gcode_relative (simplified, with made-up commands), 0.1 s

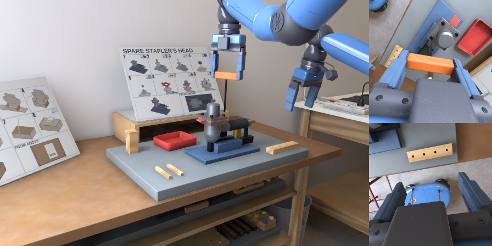R 525 -170 203, 20 0 -98, -3 -100 0, 94. L 643 53 300, 0 0 -100, 91 41 0, 75. Base. Camera -102 741 419, 79 -56 -27, -58 -82 2

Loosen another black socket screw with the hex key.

T2 G91 G1 X0.0 Y0.0 Z0.0 A0.0 B0.0 C-11.2 S65.4
